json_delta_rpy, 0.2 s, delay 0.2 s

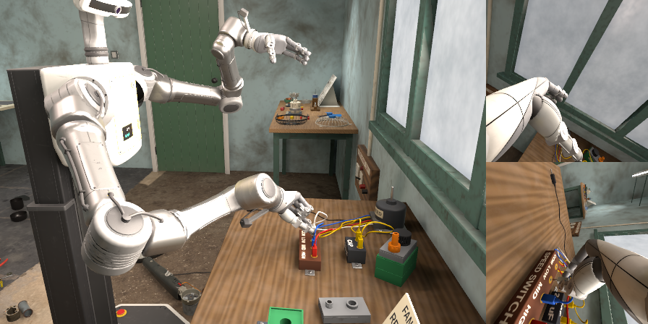R 659 -191 69, 71 -5 -71, 13 99 5, 0, tips 17 39 134, 17 61 135, 7 48 67, -12 47 59. L 625 103 513, 41 -77 -49, -89 -46 -3, 104, tips 9 10 133, 25 -112 135, 7 -113 135, -11 -113 131. Base. Camera 508 -1086 547, -3 95 -30, 100 3 -2

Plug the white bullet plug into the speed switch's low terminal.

{"right": {"position": {"x": 1.2, "y": 0.5, "z": -2.7}}}
